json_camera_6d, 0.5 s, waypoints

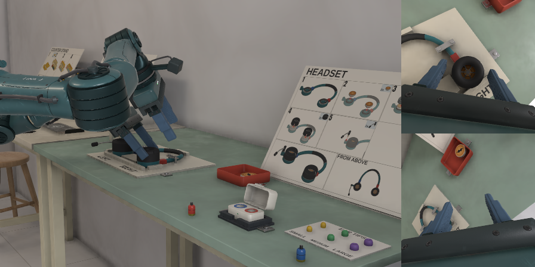R -66 -16 1227, 44 77 46, 0 52 -86, 64. L -136 44 1432, 62 79 2, -20 18 -96, 80. Camera 349, 1 -98 -18
{"right": {"position": [-0.066, -0.016, 1.227], "rotation": [0.898, -0.377, -0.228, 0.000, 0.517, -0.856], "gripper": 0.064}, "left": {"position": [-0.136, 0.044, 1.432], "rotation": [0.762, -0.590, -0.267, -0.197, 0.182, -0.963], "gripper": 0.080}}

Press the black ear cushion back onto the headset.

{"right": {"position": [-0.065, -0.017, 1.227], "rotation": [0.898, -0.377, -0.228, 0.000, 0.517, -0.856], "gripper": 0.064}, "left": {"position": [-0.176, -0.025, 1.445], "rotation": [0.763, -0.590, -0.267, -0.198, 0.180, -0.964], "gripper": 0.080}}
